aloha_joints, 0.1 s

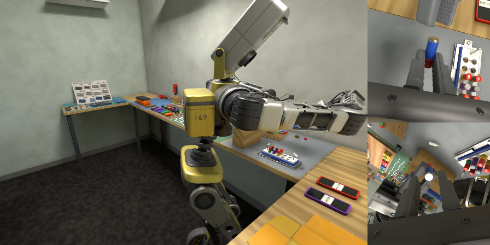R joints 83 5 -80 53 -56 83 -131, 474 90 175, -40 60 -69, -21 -80 -56, 26. L joints 90 64 -102 123 -103 36 8, 444 129 143, 41 -57 -71, -82 -57 -2, 12. Torso joints 393. Base. Camera -160 -718 498, 4 94 -33, 100 -6 -4
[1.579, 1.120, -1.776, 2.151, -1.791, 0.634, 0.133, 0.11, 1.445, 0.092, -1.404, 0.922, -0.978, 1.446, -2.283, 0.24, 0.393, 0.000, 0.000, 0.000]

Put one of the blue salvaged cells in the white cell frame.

[1.580, 1.119, -1.775, 2.149, -1.787, 0.637, 0.129, 0.00, 1.445, 0.088, -1.406, 0.918, -0.980, 1.444, -2.282, 0.24, 0.393, 0.000, 0.000, 0.000]
